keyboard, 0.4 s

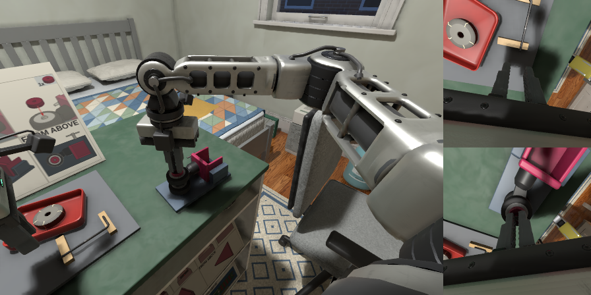R -106 310 340, 0 100 -1, 100 0 -9, 7. L -308 299 162, 0 100 0, 71 0 -71, 22. Base. Camera 1220, 0 60 80, 100 0 0

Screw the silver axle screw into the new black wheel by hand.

R> e47 x7
